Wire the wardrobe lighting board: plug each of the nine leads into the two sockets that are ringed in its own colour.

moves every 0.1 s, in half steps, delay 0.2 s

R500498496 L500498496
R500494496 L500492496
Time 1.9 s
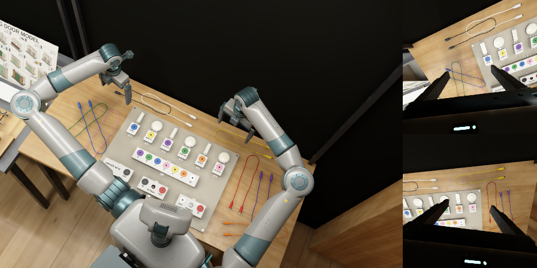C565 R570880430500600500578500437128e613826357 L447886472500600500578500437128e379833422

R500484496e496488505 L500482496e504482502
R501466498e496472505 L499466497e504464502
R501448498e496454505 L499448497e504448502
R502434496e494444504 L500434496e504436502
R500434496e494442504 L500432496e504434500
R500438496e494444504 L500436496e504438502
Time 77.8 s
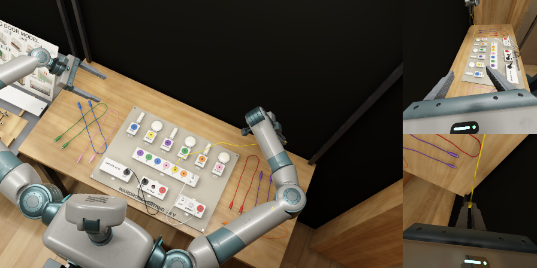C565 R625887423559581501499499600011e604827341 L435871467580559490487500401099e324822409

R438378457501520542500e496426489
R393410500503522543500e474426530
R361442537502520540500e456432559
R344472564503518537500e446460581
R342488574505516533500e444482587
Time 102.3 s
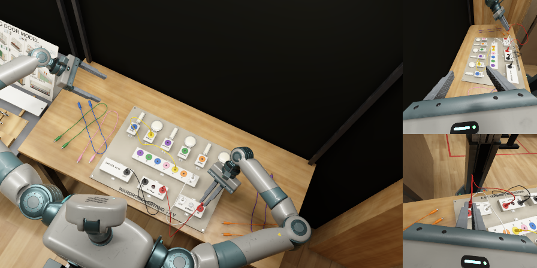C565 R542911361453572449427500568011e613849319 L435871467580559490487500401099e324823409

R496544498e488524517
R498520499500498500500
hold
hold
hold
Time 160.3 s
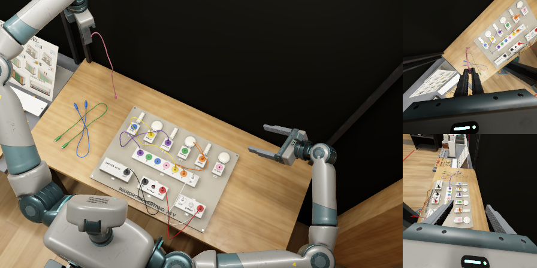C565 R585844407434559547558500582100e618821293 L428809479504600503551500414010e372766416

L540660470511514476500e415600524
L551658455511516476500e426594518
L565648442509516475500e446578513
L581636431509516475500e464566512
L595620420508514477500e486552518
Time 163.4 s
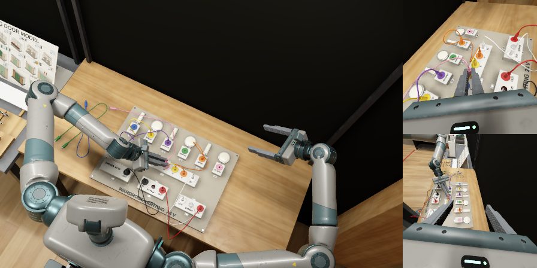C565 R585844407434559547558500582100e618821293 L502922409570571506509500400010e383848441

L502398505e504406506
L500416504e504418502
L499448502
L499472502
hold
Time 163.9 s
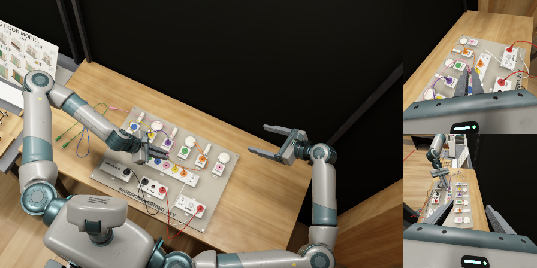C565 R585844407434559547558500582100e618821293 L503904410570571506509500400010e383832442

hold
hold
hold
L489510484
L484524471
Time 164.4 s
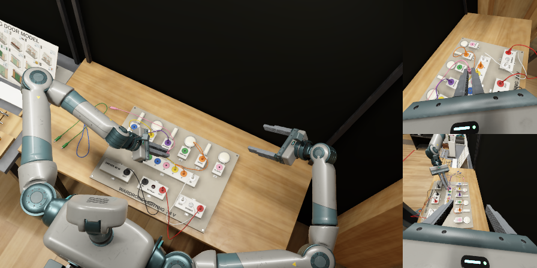C565 R585844407434559546558500582100e618821293 L503901411570571506509500400010e383829442

L482552466
L484576471
L491590485e502584495
L496588498e503574493
L503568512e505550494
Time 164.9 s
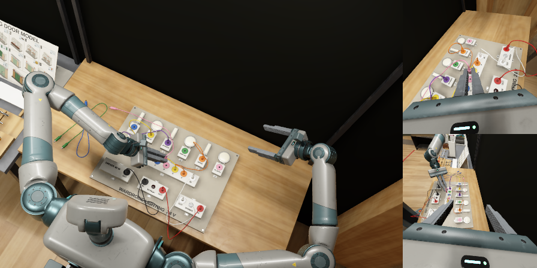C565 R585844407434559547558500582100e618821293 L501908406570571506509500400010e383837442

L506548520e502530496
L505526518e505512498
hold
L499502502
hold
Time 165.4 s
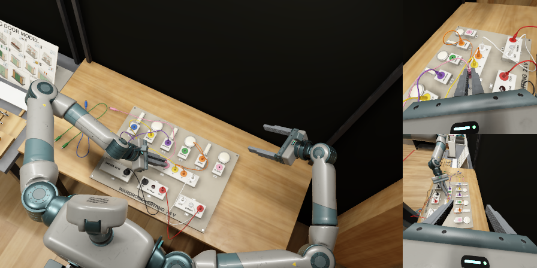C565 R585844407434559547558500582100e618821293 L502922408570571506509500400010e383848441

hold
L498508499
L500518500
L498526499
L498528499502500501500
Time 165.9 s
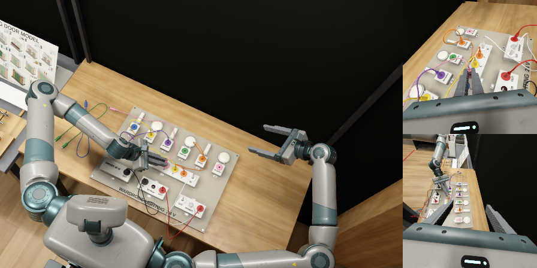C565 R585844407434559547558500582100e618821293 L502923409570571506509500400010e383848441

L496528498
L495532498
hold
hold
L496510498
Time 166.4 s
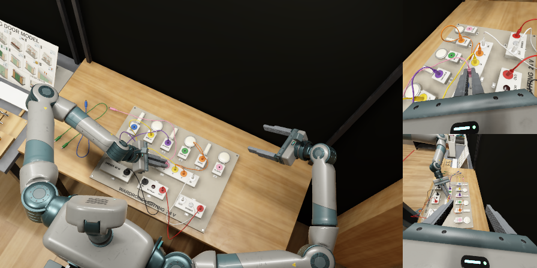C565 R585843407434559547558500582100e618821293 L503927409571570507509501400010e383852440

L498498499
L498496499
hold
hold
hold
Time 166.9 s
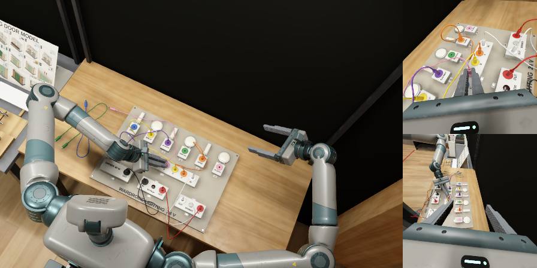C565 R585844407434559546558500582100e618821293 L503927409570571507509500400010e383852440

L498496499500500500516
hold
hold
hold
L490492498
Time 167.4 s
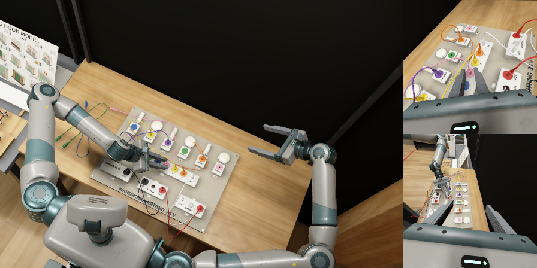C565 R585843407434559547558500582100e618821293 L503926409570571507509500400026e384851441

L477478497e482478501
L457454498499500502500e465450500
L438430501499502506500e454414499
L430418515499504517510e456378500
Re499500506 L432422531500508530500e480350500
L438432545498510543500e512324499
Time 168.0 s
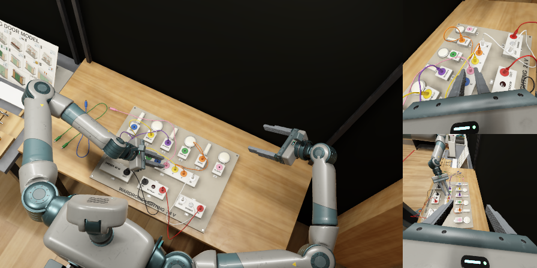C565 R585844407434559546558500582100e618821293 L497921409569572506509500400026e379845441

L441448559497514551500e536316492
L437464573498514558500e549344489
L430478585498516563500e553384489
L418488597501516572500e569416493
L406494609502520580500e583446500
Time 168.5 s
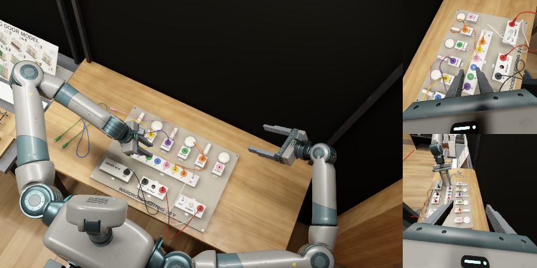C565 R585844407434559547558500582100e618821293 L484908418547588502501501400036e379813440

L399496619506522586500e595476507
L396496626508522589500e604500511
L395496628511522588500e608520513
L393496632516522588500e607542515
L394510635517522584500e605558514
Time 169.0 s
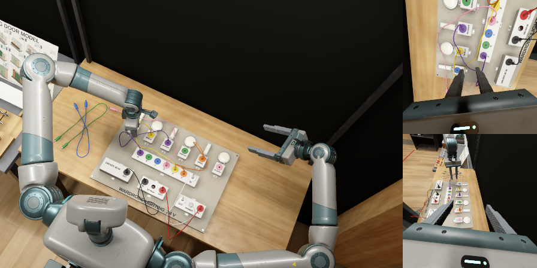C565 R585844407434559547558500582100e618821293 L464907444488599502486501401036e397802440

L396532635520520579500
L408562623517516565500e584598513
L424584606516512549500e561612512
L444586578510508531500e542600508
L460574555507506518500e523582503
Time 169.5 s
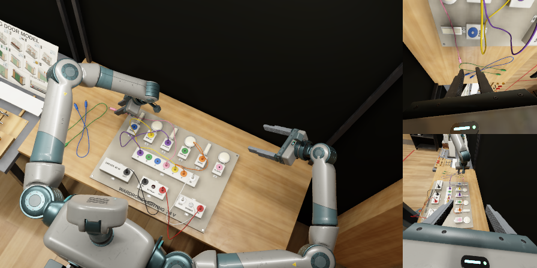C565 R585844407434559547558500582100e618821292 L446911468443581515473499404036e412812442

L478548530e514558502
hold
hold
hold
hold
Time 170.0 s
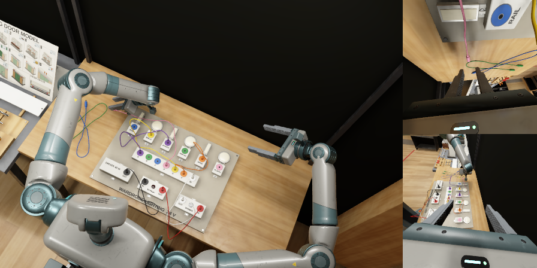C565 R585843407434559547558500582100e618821292 L438925479433571521470499405036e417828443

L496520500503502499489
L496540500
L496556498502504501500e507556499
L496558498e501566498
L498548499
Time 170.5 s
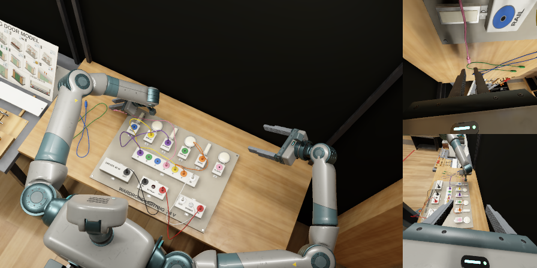C565 R585844407434559547558500582100e618821292 L438927480433571522469500405025e417830444

L496534498
L498518499
L498508499501500498475
hold
hold
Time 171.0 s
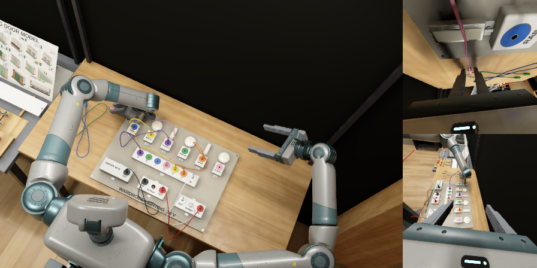C565 R585844407434559546558500582100e618821292 L438936480433570523468500405025e417839443

hold
L497502501
L497486501
L497460501
L497416501
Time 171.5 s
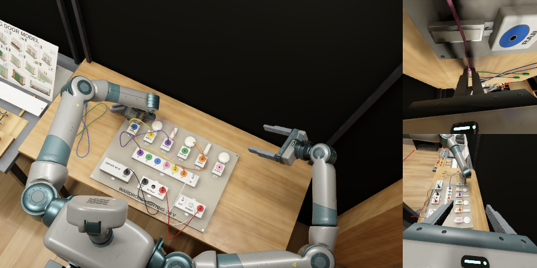C565 R585844407434559547558500582100e618821293 L438936479433570523468500405010e417839443

L499378497e481420503
L508350486499500497500
L523340473497500492500
L544344456493500486500
L558352443491500481500e486406487
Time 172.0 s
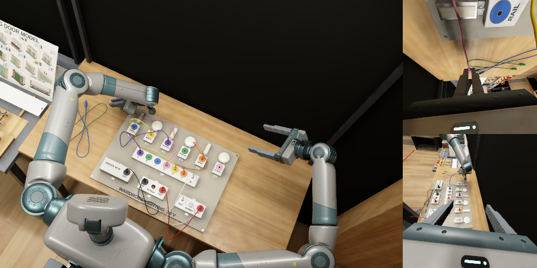C565 R585843407434559547558500582100e618821292 L439920479434571524467501405010e412827444

L572360431491502476500e494410484
L580362424490502474500e506396476
L583364421490502474500e510396472
L584364419488500473500e514400469
L584366419488500473500e515408467
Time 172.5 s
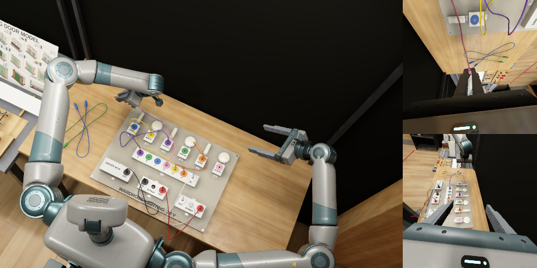C565 R585844407434559546558500582100e618821292 L451890468445581521466501406010e408807441

L584366419489502471500e516402459
L583366421489502471500e516410459
L584366419489502471500e518422460
L588366421489502471500e523436464
L596374422489502471500e532448468
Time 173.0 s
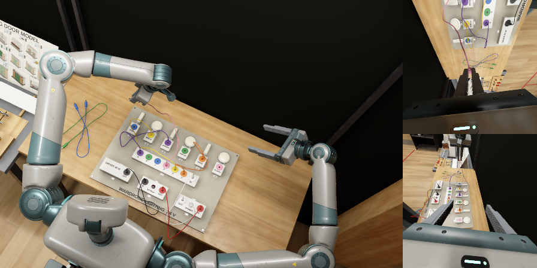C565 R585844407434559546557500582100e618821293 L469862452462591515465501406010e410785434

L616392431488502468500e552464473
L637420443486502468500e571482479
L659460463487502466500e591508488
L670498482487502466500e602532497
L674532497488502468500e608554502
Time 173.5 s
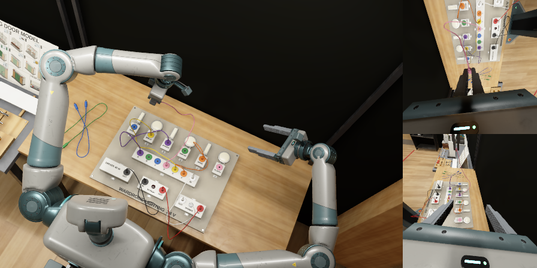C565 R585843407434559547558500582100e618821293 L491838437482598508464501407010e417774427

L672550507490502469500e613574507
L670558512490502469500e615582503
L669560514490502469500e616588495
L668562516491502470500e620586481
L669564514491502470500e623588469
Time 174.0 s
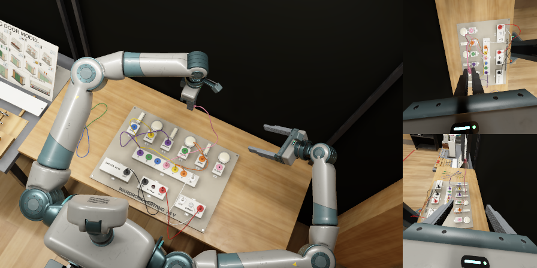C565 R585844407434559546558500582100e618821293 L526842436503600498463499407010e439784426

L663572511491502470500e620592461
L654586507490502467500e613598463
L631610501489500466500
L603632495489500465500
L562652484489500466500
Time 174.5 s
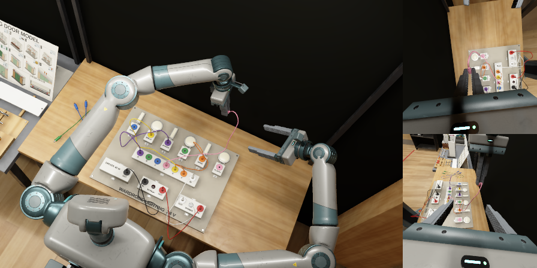C565 R585844407434559547558500582100e618821292 L561856438523597489461499408010e464801420

L523660473489502466500e451622557
L483648455488502468500e409608571
L453628439488502468500
L426600421487502470500
L404578405486504472500e360570563
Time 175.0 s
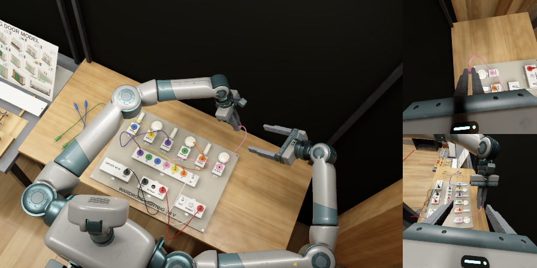C565 R585844407434559546558500582100e618821293 L575885434544588482460501408010e461824427

L410570403487504475500
L430578412487504479500
L464594429490502483500
L495604447492502488500e490586493
L513598462495502491500
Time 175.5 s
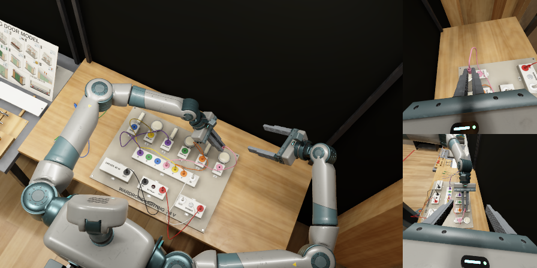C565 R585843407434559547558500582100e618821292 L560903417560576474459501409010e435837439

L518582475
L514556484500500496500
hold
hold
hold
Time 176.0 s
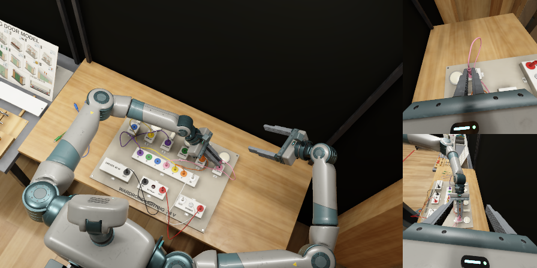C565 R585844407434559546558500582100e618821292 L561922410564571470458500409010e436852437

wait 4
L496496498
hold
hold
hold
L499508497499500502500
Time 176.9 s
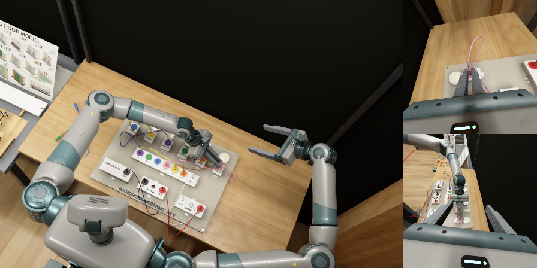C565 R585844407434559547558500582100e618821292 L562923409565571471458501409010e436853437

L499518497
L497526497
L496528498
L496528498502500501500
L496530500
L496526500
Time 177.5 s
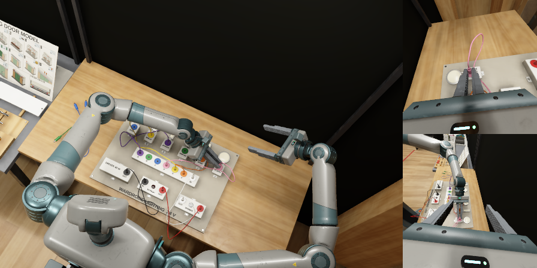C565 R585843407434559547558500582100e618821293 L562926409564571470458500409010e436856436

L496518500
L496508498
L498498499
L498494499
hold
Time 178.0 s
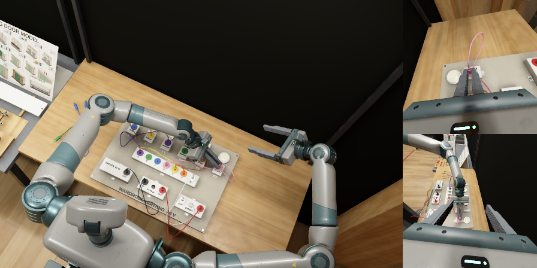C565 R585844407434559547558500582100e618821293 L562927409565570470458500409010e436858436

hold
hold
L498494499501500498516
hold
hold
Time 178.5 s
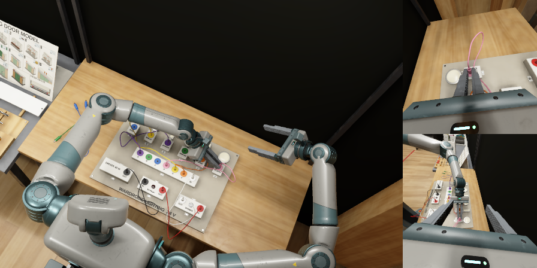C565 R585844407434559546558500582100e618821293 L562927409563572471458500409013e437856436

hold
L488492501e497494503
L477478507e485484509
L458456516499502502500e466466518
L439436523500504504500e453456523
L417418533506510511500
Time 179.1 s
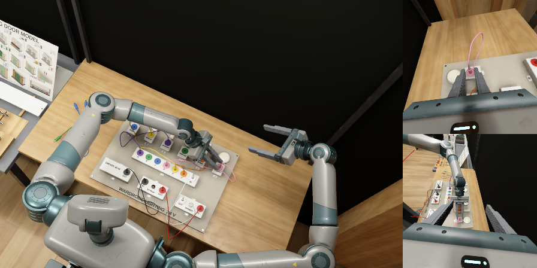C565 R585844407434559547558500582100e618821293 L561926410564571471458500409026e436855437

L398408538511520520500
L377412546515528524500
L358430553514536524500e424438519
L345456558509538515500e406470515
L337476561503540508500e390496510
